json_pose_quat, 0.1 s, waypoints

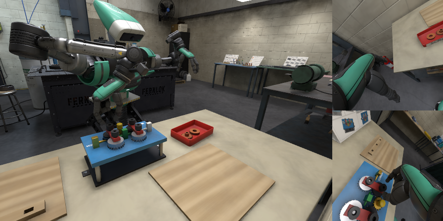R 411 -399 156, 0 1 -100, -43 -90 -1, 16, tips 10 25 124, 16 68 125, 7 44 65, -10 42 57, -22 41 52. L 380 228 252, 1 0 -100, -100 0 -1, 96, tips 15 12 123, 21 -106 124, 4 -106 125, -13 -107 122, -28 -104 102. Base. Camera 822 -707 383, -49 79 -36, 84 54 3
{"right": {"position": [0.411, -0.399, 0.156], "rotation": [0.003, -0.975, 0.221, 0.001], "gripper": 0.016, "thumb": [0.010, 0.025, 0.124], "index": [0.016, 0.068, 0.125], "middle": [0.007, 0.044, 0.065], "ring": [-0.010, 0.042, 0.057], "little": [-0.022, 0.041, 0.052]}, "left": {"position": [0.380, 0.228, 0.252], "rotation": [0.002, -0.707, 0.707, -0.002], "gripper": 0.096, "thumb": [0.015, 0.012, 0.123], "index": [0.021, -0.106, 0.124], "middle": [0.004, -0.106, 0.125], "ring": [-0.013, -0.107, 0.122], "little": [-0.028, -0.104, 0.102]}, "base": [0.000, 0.000, 0.000]}

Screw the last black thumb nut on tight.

{"right": {"position": [0.409, -0.395, 0.165], "rotation": [0.003, -0.995, 0.102, 0.001], "thumb": [0.013, 0.025, 0.125], "index": [0.015, 0.068, 0.125], "middle": [0.007, 0.043, 0.070], "ring": [-0.010, 0.041, 0.062], "little": [-0.022, 0.041, 0.055]}, "left": {"position": [0.379, 0.228, 0.252], "rotation": [0.000, -0.707, 0.707, 0.000]}}
